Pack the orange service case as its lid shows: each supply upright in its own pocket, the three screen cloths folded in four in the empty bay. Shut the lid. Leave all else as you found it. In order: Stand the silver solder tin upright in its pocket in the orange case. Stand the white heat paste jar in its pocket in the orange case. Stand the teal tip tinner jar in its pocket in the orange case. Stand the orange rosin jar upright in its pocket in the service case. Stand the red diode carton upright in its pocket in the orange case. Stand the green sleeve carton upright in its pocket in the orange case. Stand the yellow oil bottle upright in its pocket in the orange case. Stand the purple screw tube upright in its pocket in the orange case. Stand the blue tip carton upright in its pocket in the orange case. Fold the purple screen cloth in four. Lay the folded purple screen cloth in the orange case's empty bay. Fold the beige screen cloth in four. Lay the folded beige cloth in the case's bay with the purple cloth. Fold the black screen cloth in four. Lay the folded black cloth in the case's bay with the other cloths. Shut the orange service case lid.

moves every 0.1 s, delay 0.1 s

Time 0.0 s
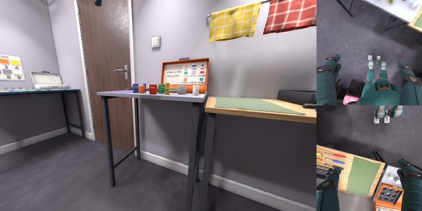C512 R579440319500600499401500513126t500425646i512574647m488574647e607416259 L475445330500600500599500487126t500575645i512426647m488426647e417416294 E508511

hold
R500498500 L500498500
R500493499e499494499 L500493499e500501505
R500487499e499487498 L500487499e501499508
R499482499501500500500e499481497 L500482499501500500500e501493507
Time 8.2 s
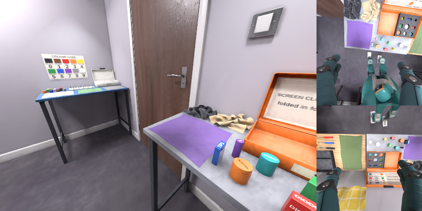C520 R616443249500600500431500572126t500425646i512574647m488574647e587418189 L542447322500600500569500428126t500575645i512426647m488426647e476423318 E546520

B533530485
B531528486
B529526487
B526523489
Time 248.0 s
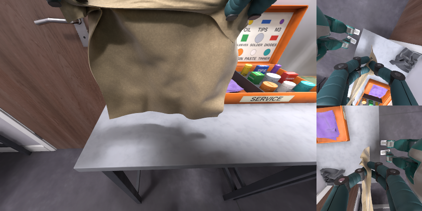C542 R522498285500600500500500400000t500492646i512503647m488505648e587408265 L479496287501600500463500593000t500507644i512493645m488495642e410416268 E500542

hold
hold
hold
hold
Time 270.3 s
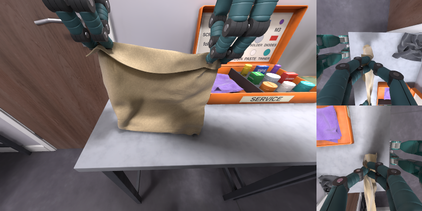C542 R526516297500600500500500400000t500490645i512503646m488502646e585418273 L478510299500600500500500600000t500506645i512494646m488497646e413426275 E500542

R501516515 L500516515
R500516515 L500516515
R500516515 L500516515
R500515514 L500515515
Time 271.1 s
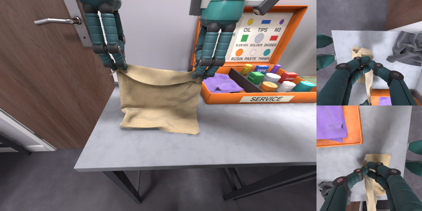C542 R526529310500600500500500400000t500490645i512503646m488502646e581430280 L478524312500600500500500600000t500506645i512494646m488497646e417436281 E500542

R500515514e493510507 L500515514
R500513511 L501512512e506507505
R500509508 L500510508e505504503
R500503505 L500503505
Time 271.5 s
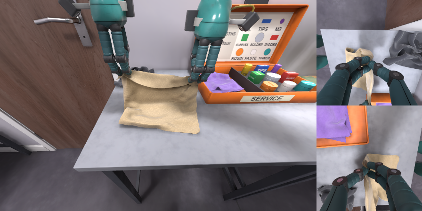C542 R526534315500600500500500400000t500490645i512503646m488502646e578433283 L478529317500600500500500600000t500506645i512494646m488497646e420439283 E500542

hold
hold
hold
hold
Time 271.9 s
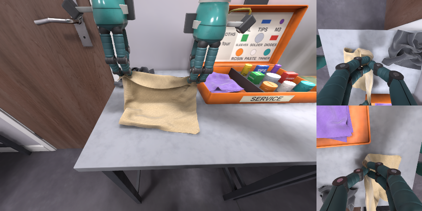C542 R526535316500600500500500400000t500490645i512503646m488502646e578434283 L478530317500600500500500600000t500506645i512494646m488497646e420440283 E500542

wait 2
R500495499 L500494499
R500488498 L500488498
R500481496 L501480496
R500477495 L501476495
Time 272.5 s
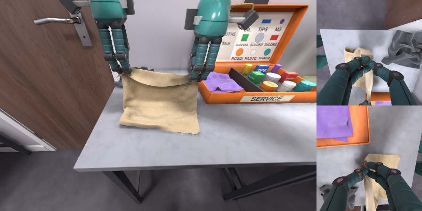C542 R526531315500600500500500400000t500490645i512503646m488502646e579431281 L478526317500600500500500600000t500506645i512494646m488497646e419437282 E500542

R500474495 L501473495
R500474495 L500473494
R500475493 L500473493
R500476491 L500474491
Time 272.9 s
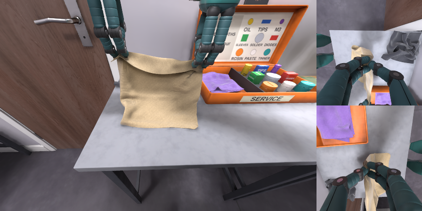C542 R526520313500600500500500400000t500490645i512503646m488502646e582425278 L479514314500600500500500600000t500506645i512494646m488497646e417431279 E500542

R500475489 L500474489
R500476487 L500476487
R500478484 L500478484
R500480482 L500479482
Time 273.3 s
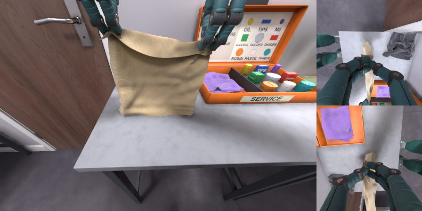C542 R526510308500600500500500400000t500490645i512503646m488502646e585418273 L479503309500600500500500600000t500506645i512494646m488497646e414425275 E500542

R500481480 L499481480e494485489
R500484478e505485487 L499484477e495485489
R500488475 L500488476
R500491474 L500491474
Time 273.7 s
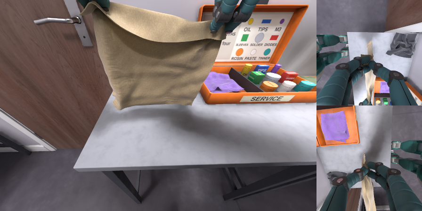C542 R526502299500600501500501400000t500490645i512503646m488502646e588412268 L479496300500600500500500600000t500506645i512494646m488497646e412419271 E500542

R500494473 L499495473
R500497472 L500497473
R499499472 L500499473
R500500474 L499499473
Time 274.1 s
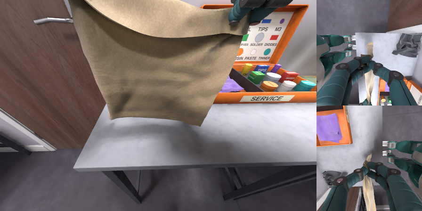C542 R526500287500600501500501400000t500490645i512503646m488502646e590409264 L479493288500600500500500600000t500506645i512494646m488497646e409416267 E500542

R500499479 L499499478
R500499485 L500500485
R500500492 L500501492
L500500498
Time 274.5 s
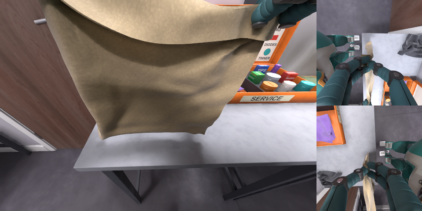C542 R526500278500600500500500400000t500490645i512503646m488502646e591407262 L479493280500600500500500600000t500506645i512494646m488497646e408415266 E500542

hold
R500500500
hold
hold
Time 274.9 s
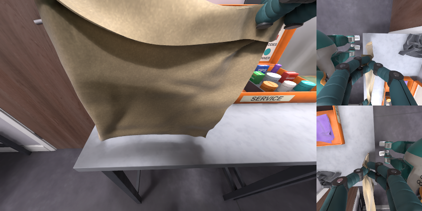C542 R526500278500600500500500400000t500490645i512503646m488502646e591407262 L479493280500600500500500600000t500506645i512494646m488497646e408415265 E500542

hold
hold
hold
hold
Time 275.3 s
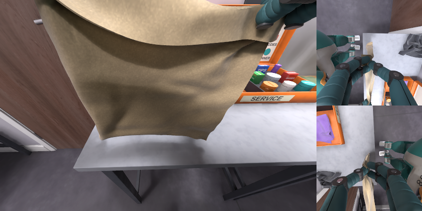C542 R526500278500600500500500400000t500490645i512503646m488502646e591407262 L479493280500600500500500600000t500506645i512494646m488497646e408415266 E500542

R500504502 L500504502
R500510505e495503505 L500509505
R500515509e493505508 L500515509
R500518513e494509511 L501518513
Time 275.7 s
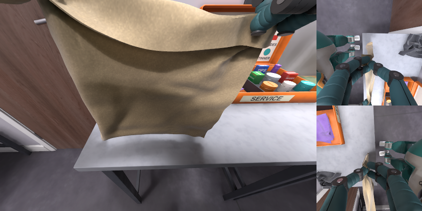C542 R526503280500600500500500400000t500490645i512503646m488502646e589408264 L479496281500600500500500600000t500506645i512494646m488497646e409416267 E500542

R500517516e494511512 L501517516
R500514519e495509510 L500513519
R500511521 L500511520
R500509521 L500510521
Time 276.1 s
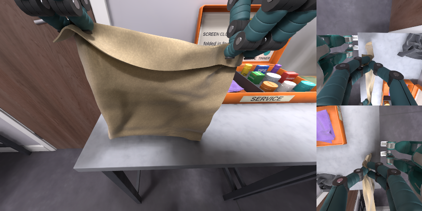C542 R526510287500600500500500400000t500490645i512503646m488502646e587413268 L479503288500600500500500600000t500506645i512494646m488497646e410421271 E500542

R500509522 L501509522
R500508523 L501508523
R500508522 L500508523
R500508522 L500508522e506506506
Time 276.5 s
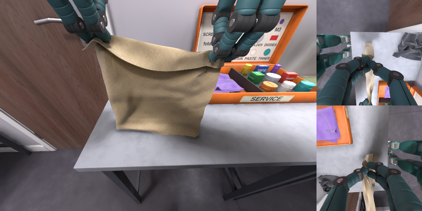C542 R526513297500600500500500400000t500490645i512503646m488502646e585418272 L479507298500600500500500600000t500506645i512494646m488497646e413425274 E500542

R500510522 L500509521e507506506
R500511521 L501511520e506508507
R500514518 L501515519e506511508
R500516517 L500516518
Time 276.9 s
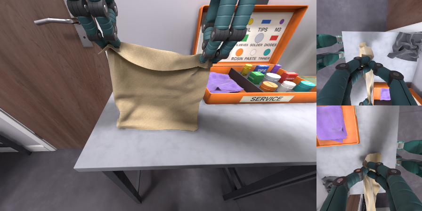C542 R526518306500600500500500400000t500490645i512503646m488502646e583423276 L479511307500600500500500600000t500506645i512494646m488497646e416429278 E500542

R500516517 L500516517
R500518516 L500517516
R500518516 L500518516
R500517516 L500517516
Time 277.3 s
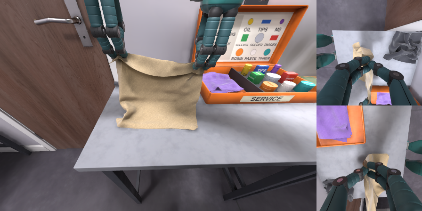C542 R526525313500600500500500400000t500490645i512503646m488502646e581429280 L479519314500600500500500600000t500506645i512494646m488497646e418434281 E500542

R500517516 L501518516
R500517516 L501517516
R500514513 L500514513
R500510509 L500509509
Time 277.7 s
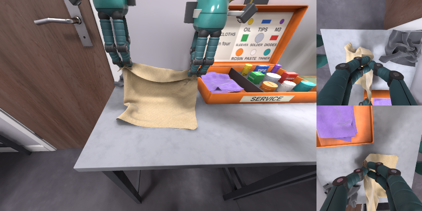C542 R526533320500600500500500400000t500490645i512503646m488502646e578435284 L479526321500600500500500600000t500506645i512494646m488497646e421440284 E500542

L500505504
hold
R500500500 L500500500
hold
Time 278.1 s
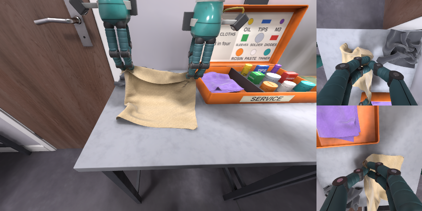C542 R526534321500600500500500400000t500490645i512503646m488502646e578436284 L479528323500600500500500600000t500506645i512494646m488497646e422441284 E500542

hold
hold
R500500499 L500500499
R499501495 L500501495
R499502491 L499504491
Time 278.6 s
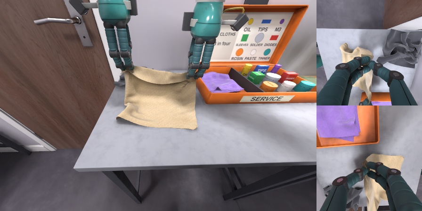C542 R526535321500600500500500400000t500490645i512503646m488502646e578436284 L479528322500600500500500600000t500506645i512494646m488497646e421441284 E500542

R499503486 L498507486
R499503482e500492497 L498508482
R498504480 L498509480
R498504480 L498509479
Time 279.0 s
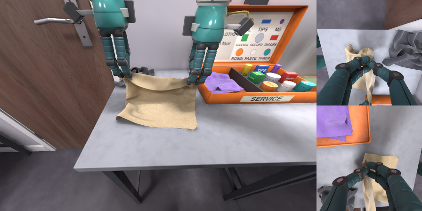C542 R525536313500600501500501400000t500490645i512503646m488502646e578434283 L478531315500600500500500600000t500506645i512494646m488497646e419440283 E500542

R498506480 L497511480
R498506481 L498511481
R498508481 L498513482e498499499
R498510481 L498514482
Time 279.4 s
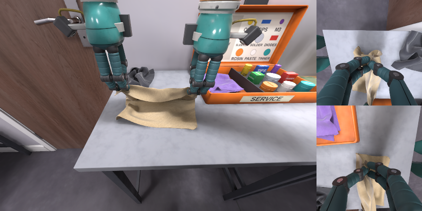C542 R524539305500600500500500400000t500490645i512503646m488502646e577432283 L477537306500600500500500600000t500506645i512494646m488497646e417441283 E500542

R498510482 L498513482
R499510483 L498514483
R499511486 L498514486
R499512489 L499514489
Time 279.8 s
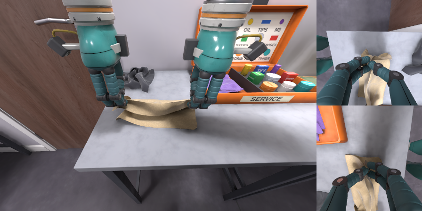C542 R524544298500600500500500400000t500490645i512503646m488502646e575433283 L477543299500600500500500600000t500506645i512494646m488497646e417442283 E500542

R500511494 L499513493
R500511498 L500511497
R500511500 L500511499
R500511500 L500511501
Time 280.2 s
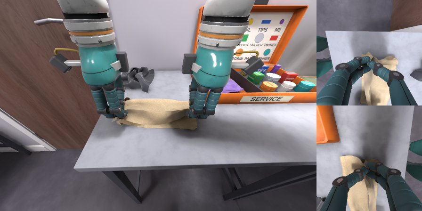C542 R524549296500600500500500400000t500490645i512503646m488502646e574436284 L476548297500600500500500600000t500506645i512494646m488497646e418445284 E500542

R500509500 L500509500
R500506500 L500506500
L500503500
R500501500
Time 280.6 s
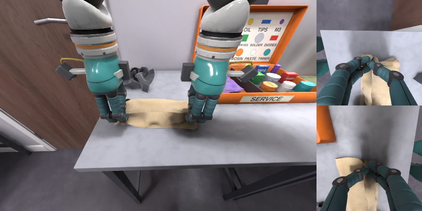C542 R524551296500600500500500400000t500490645i512503646m488502646e573438285 L476551297500600500500500600000t500506645i512494646m488497646e418447284 E500542

Re497498500
hold
hold
R500501500t500521489m500485492 L500500500i500515493m500514493
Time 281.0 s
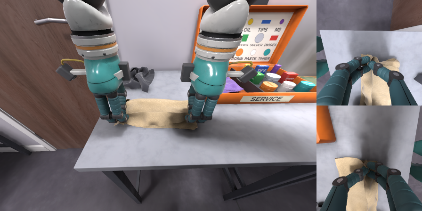C542 R524551296500600500500500400000t500490645i512503646m488502646e573437285 L476551297500600500500500600000t500506645i512494646m488497646e418447284 E500542

R500501499t500513493i500493496m500493496 L499501500t500488493i500507496m500506496
R500501498t500498498i500508499m500509499 Lt500505498i500494500m500491500
Rt500487500i500519501m500519501 L499501499t500516500i500484501m500481501
R500500498t500485501i500520501m500521501 Lt500518501i500482502m500480502
R500500498 L500501499i500487501m500486501
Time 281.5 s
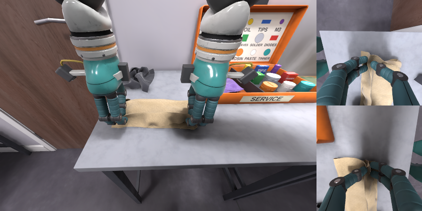C542 R524552295500600500500500400020t500480645i512517646m488517646e572437285 L476551297500600500500500600020t500519645i512482646m488482647e418448284 E500542

R500500498i500506500m500506500 Lt500506500i500495500m500494500
Rt500499500 L499501499t500501500m500499500
R500501499 L499501500
R500501498 L499501500
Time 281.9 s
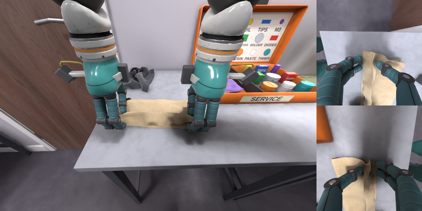C542 R524552295500600500500500400030t500476645i512523646m488523646e572437285 L476552297500600500500500600030t500524645i512477646m488477647e418448284 E500542

L500501500
R500500499 L500501499
R500500499
hold
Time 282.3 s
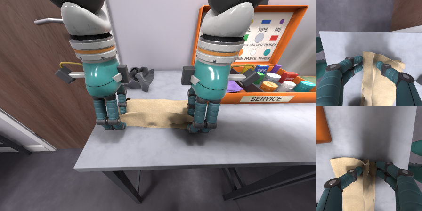C542 R524552294500600500500500400030t500476645i512523646m488523646e572437285 L476552297500600500500500600030t500524645i512477646m488477647e418448284 E500542

hold
R500494500 L500495500
R500487500 L499489500
R499481501500499500500 L498482500
R498478502500497500500 L496478500e493483494
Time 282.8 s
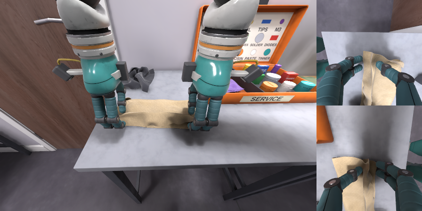C542 R524548294500600500500500400030t500476645i512523646m488523646e574434284 L475549297500600500500500600030t500524645i512477646m488477647e416445283 E500542

R496478504500491500500 L494478501e492483493
R496483505500486500500 L493480501e490486492
R495485507500483500500 L491480501e488488492
R494485507500483500500 L490481501e488488491
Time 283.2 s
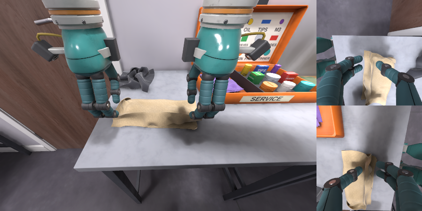C542 R522540296500600500515501401030t500476645i512523646m488523646e576430282 L473539297500600500500500600030t500524645i512477646m488477647e412438280 E500542

R495489505499486500500 L492486500
R496490505500490500500 L495488501
R499496502500495499500 L497495500
R500499501500498500500
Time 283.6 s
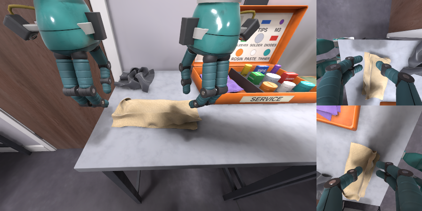C542 R520535298500600500533500406030t500476645i512523646m488523646e576429281 L470534297500600500500500600030t500524645i512477646m488477647e409436278 E500542

R500500500
hold
Rt500495500i500505500m500505500
R498501500500497500500t500490500i500510500m500510500 L499499502
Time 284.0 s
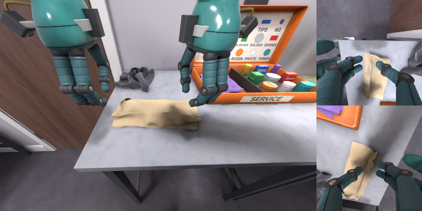C542 R520535298500600500534500406031t500476645i512523646m488523646e576429281 L470533297500600500500500600030t500524645i512477646m488477647e409436277 E500542

R496502501500492500500 L498499504
R494502503500487499500 L496498507
R492502504500484499500 L495497509
R490502503500483500500 L495496510
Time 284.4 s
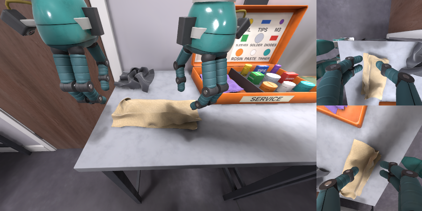C542 R518536299500600500547500412049t500466645i512533646m488532646e574432283 L468533299500600500500500600030t500524645i512477646m488477647e408436277 E500542

R490503503500482500500 L495497509
R491503504501482500500 L495497510
R491502503500482500500 L495497510
R491502503500483500500 L495497510
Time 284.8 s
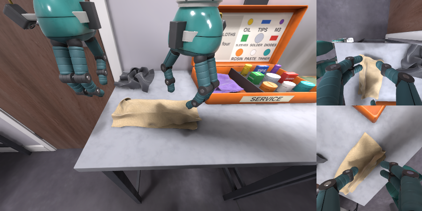C542 R514537300500600500569500428050t500466645i512533646m488533646e572435284 L466531304500600500500500600030t500524645i512477646m488477647e407436277 E500542

R491503503500483500500 L495497509
R491503503500482500500 L495497509
R491502504500482500500e493504503 L495497510
R491502504500483500500e493504502 L495497510
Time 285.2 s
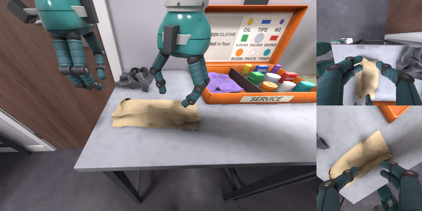C542 R510538302500600500586500449050t500466645i512533646m488533646e569437286 L464530308500600500500500600030t500524645i512477646m488477647e406436276 E500542

R491503503500483500500e494505502 L495497510
R491502503500482500500 L495496510
R492504503500482500500 L495498509
R492503503500483500500 L496497509
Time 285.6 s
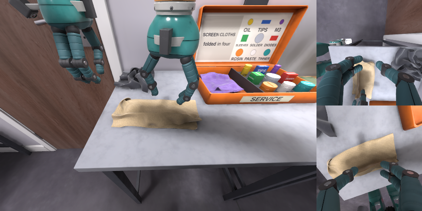C542 R506539303500600500596499473050t500466645i512533646m488533646e566440287 L462529312500600500500500600030t500524645i512477646m488477647e405437276 E500542

R492505503500484500500 L496496510
R491512502500487500500 L495497515
R490519502500491500500 L495497519
R493520502500495500500 L497498517
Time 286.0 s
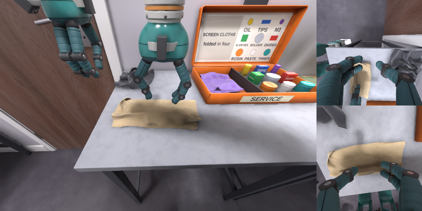C542 R503543304500600500600500494050t500466645i512533646m488533646e563445288 L459527318500600500500500600030t500524645i512477646m488477647e406438277 E500542

R496517501 L498499513
R499513500 L499499510
R500511500 L500500508
R500509500 L500500507
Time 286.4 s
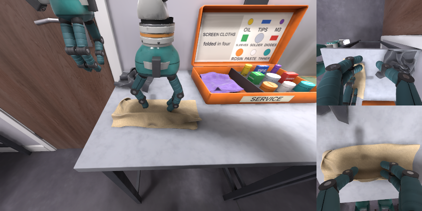C542 R501550304500600500600500497050t500466645i512533646m488533646e561450289 L459527323500600500500500600030t500524645i512477646m488477647e407439278 E500542

R500509500 L499500506
R500508500 L499500505
R500506500 L500500504
hold
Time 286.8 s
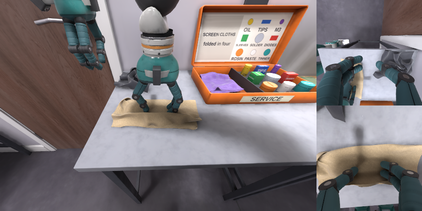C542 R501553304500600499600500497050t500466645i512533646m488533646e560452289 L458527325500600500500500600030t500524645i512477646m488477647e408440278 E500542

R500501500
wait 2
Rt500505500i500495500m500496500
hold
Rt500505500m500496500
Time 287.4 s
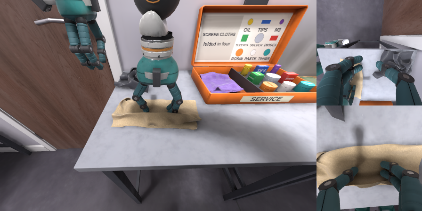C542 R501554305501600500600499497047t500468645i512532646m488532646e560452289 L458527326500600500500500600030t500524645i512477646m488477647e408440279 E500542

Rt500505500i500495500m500496500
Rt500505500m500496500
Rt500505500i500496500m500496500
Rt500505500i500496500m500496500
